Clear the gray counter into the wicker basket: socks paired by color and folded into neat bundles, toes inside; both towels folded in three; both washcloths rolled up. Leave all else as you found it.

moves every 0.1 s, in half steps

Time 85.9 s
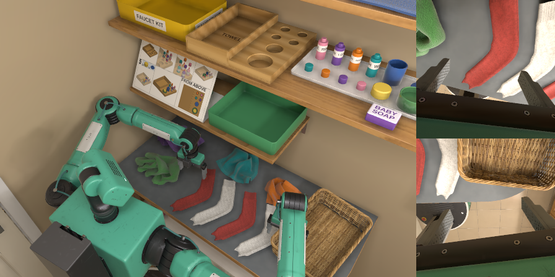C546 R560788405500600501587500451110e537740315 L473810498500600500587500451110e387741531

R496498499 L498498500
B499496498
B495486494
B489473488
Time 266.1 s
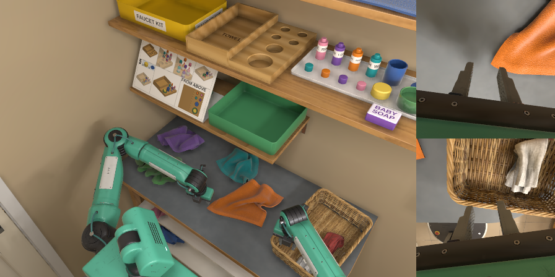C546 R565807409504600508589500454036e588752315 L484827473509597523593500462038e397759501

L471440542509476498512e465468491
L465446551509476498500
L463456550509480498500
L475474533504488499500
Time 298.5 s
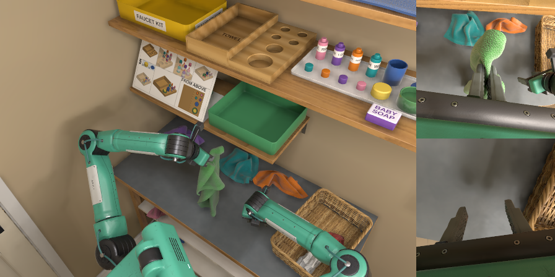C546 R540816439508597524595499470060e593744354 L496749468547577543568500426006e387733475

L528502488500502500500
L522520493
L519540497498500501500
L515550500497500503500
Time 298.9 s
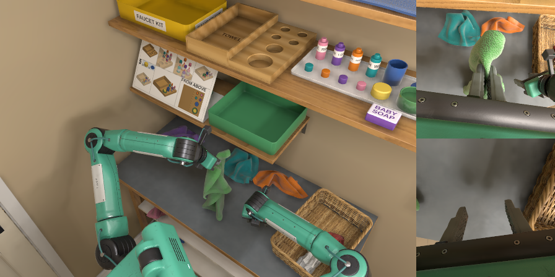C546 R540816439508597524595499470060e593744354 L502754466547577542568500426006e393733476

L509550504497500503500
L495544511497498505500
L484540516495496505500e488516507
L471534524495494503500
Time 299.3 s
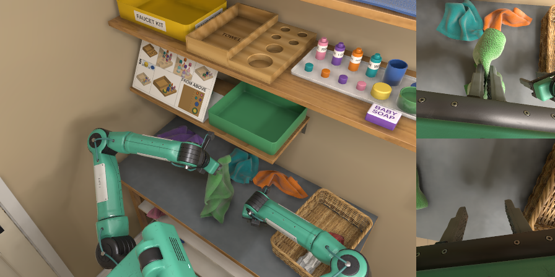C546 R540816439508597524595500470060e593744354 L502765469543580541569500427006e392737478

L464532528497494503500
L459530531497496505500
L458530535497496505500
L458530535497496505500
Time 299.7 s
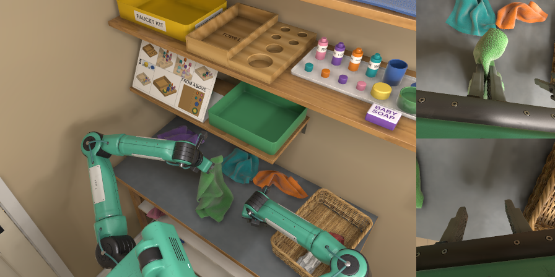C546 R540816439508597524595500470060e593744354 L494772476539583540571500430006e384743479

L459530533495494505500
L462532530495494505500
L467532525497494503500e470520497
L480518514498496501500e482512498
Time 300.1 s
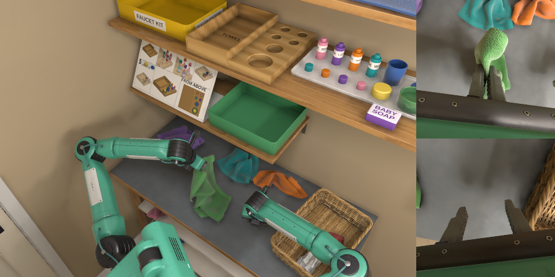C546 R540816439508597524595499470060e593744354 L485780483535585539574500433006e376749479

Le496504499
L500496498
hold
hold
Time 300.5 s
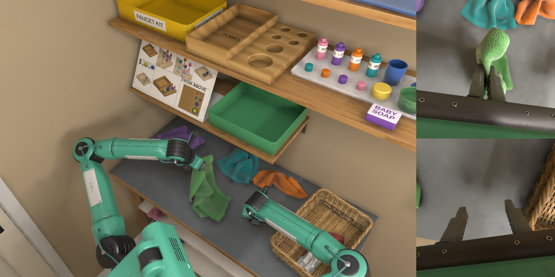C546 R540816439508597524595499470060e593744354 L484780484535586538575499434006e375750479

hold
hold
L485514509498496501500
L472530522495494505500
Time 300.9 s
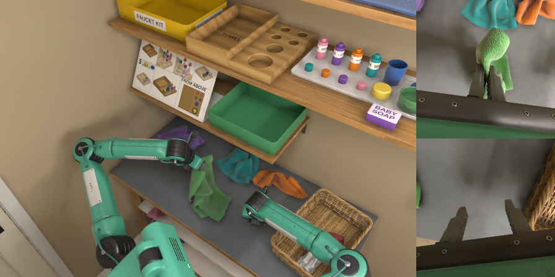C546 R540816439508597524595499470060e593744354 L484780484534586538575499434006e374751479

L467536527495494505500
L467536527495492505500
L469536525495492505500
L469534525495492505500
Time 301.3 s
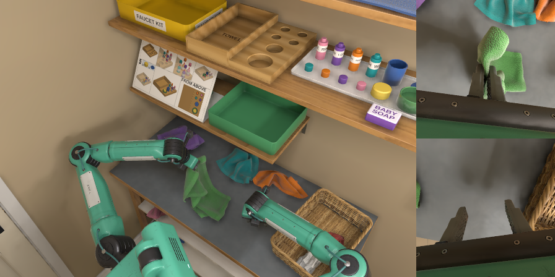C546 R540816439508597524595499470060e593744354 L477789491529589536579499438006e369757478

L469534523495492505500
L469536523495492505500
L469538523495492505500
L469538523495492505500e481516495
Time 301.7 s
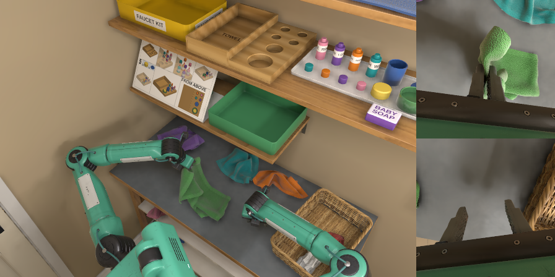C546 R540816439508597524595499470060e593744354 L470797497524591533582499443006e364762477

L469536523495492505500e485510494
L470536521495492505500
L472536522493490504500
L471538524493490504500
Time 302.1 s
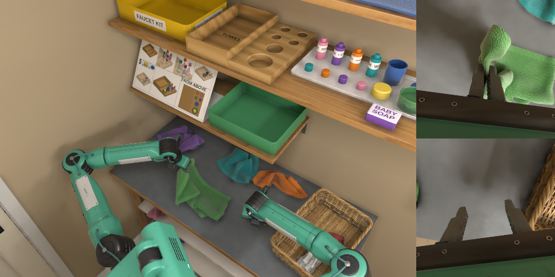C546 R540816439508597524595499470060e593744354 L463807503518594530586500449006e360765476

L471538524493492504500
L472536522493492504500
L474536520493492504500
L477534519493492504500
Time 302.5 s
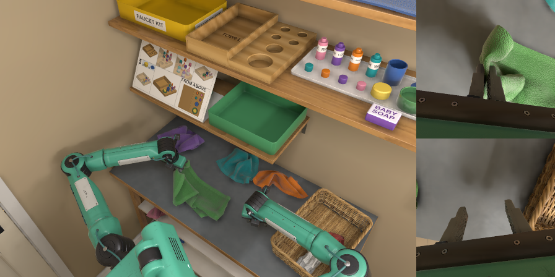C546 R540816439508597524595499470060e593744354 L456816508514596525589499454006e358769475

L477534517495492503500
L480530516495492503500
L482526514495494503500
L484522513495494503500
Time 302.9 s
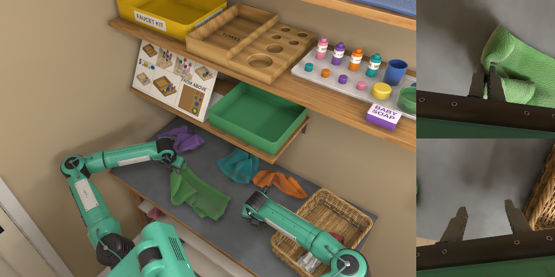C546 R540816439508597524595499470060e593744354 L452823512510597521591500459006e356772475

L487520509
L490516508498496501500
L493508502
hold
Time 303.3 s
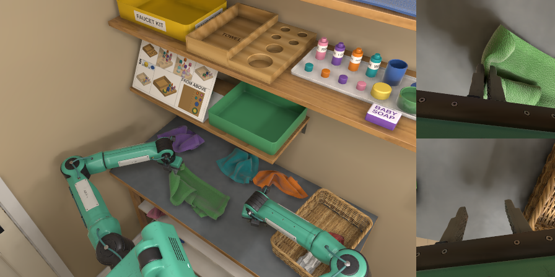C546 R540816439508597524595499470060e593744354 L449827515508598519592500461006e356773475

hold
L500496498
hold
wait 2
R489502518500506502500
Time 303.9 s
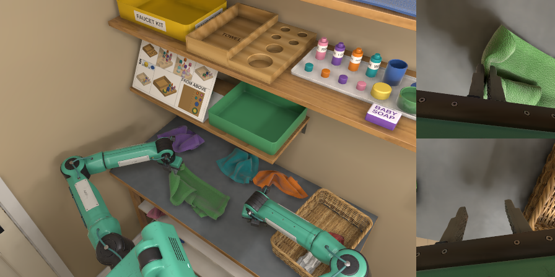C546 R540816439508597524595499470060e593744354 L449827515508598519592500461006e356773475

R476506539498512501500
R466512555496516501500
R461514565495518503500e454506577
R456518567495518505500e447510581
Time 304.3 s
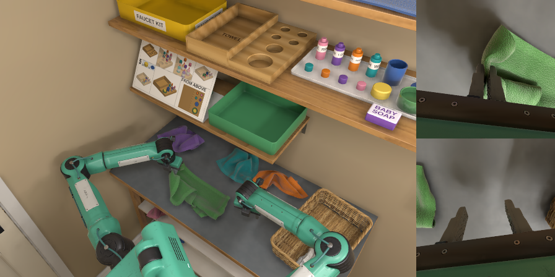C546 R532819452509598519591500458060e585745368 L449827515508598519592500461006e356773475

R454518567495518503500
R455520565495520503500
R453522563495520503500
R454522561497518503500
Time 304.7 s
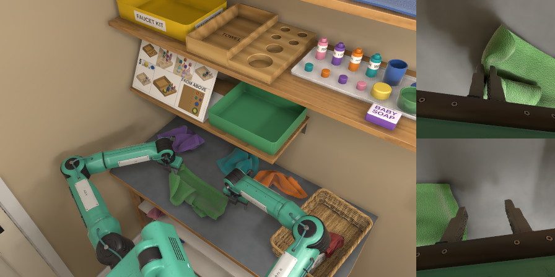C546 R523823465509599514584500446060e572749385 L449827515508598519592500461006e356773475

R452524560497518503500
R450526560497518503500
R451528558497518503500
R457526547497514503500
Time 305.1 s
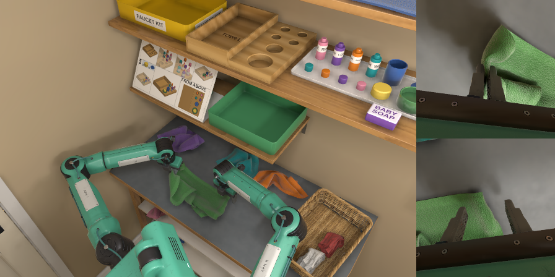C546 R512830479508599509576500435060e558756398 L449827515508598519592500461006e356773475

R467520533500510502500e450524535
R481510518502506500500
R495500503502502500500
hold
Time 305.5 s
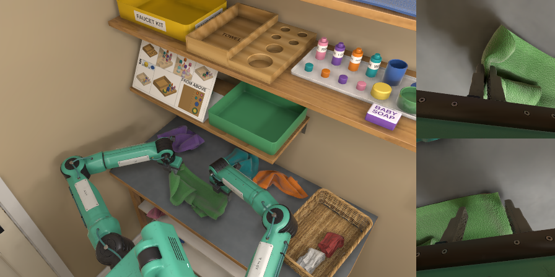C546 R507833484507599508572500431060e552759402 L449827514508598519592500461006e356773475

hold
R500498498
R500500498
R506504493
R509508488
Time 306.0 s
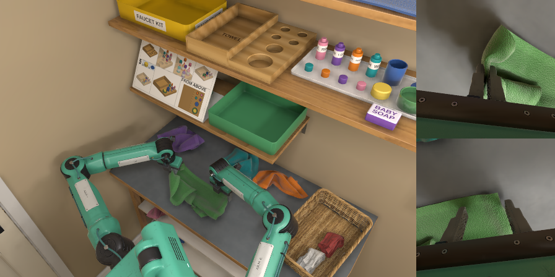C546 R508833484507599508573500431060e553759402 L449827515508598519592500461006e356773475

R509512490
R503514495
R501516496
R499516496
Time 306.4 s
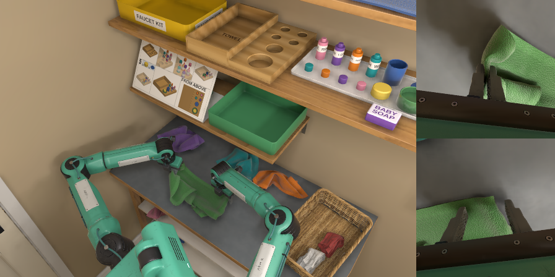C546 R509836483507599508573500431060e554761402 L449827515508598519592500461006e356773475

hold
R500500498
hold
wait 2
R500500498
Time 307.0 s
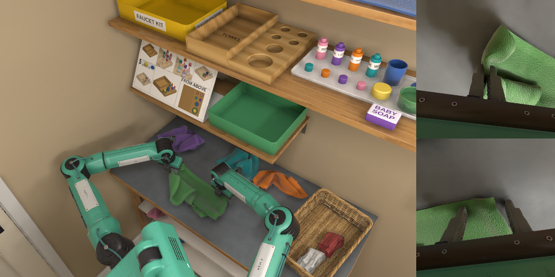C546 R509838483507599508573500431060e554762402 L449827515508598519592500461006e356773475

R500502498
R501502496
R501502496
R500502498
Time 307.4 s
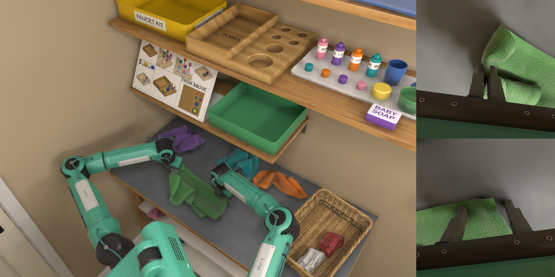C546 R509839483507599508573501431060e554762402 L449827515508598519592500461006e356773475

hold
hold
R501502496498500500470
hold
hold
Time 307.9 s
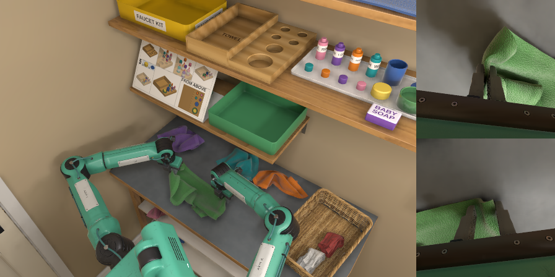C546 R508839483507599508573501431030e554762402 L449827515508598519592500461006e356773475

R503502497
R503502497500500498490
R503502497500500498490
R503504495500500500490
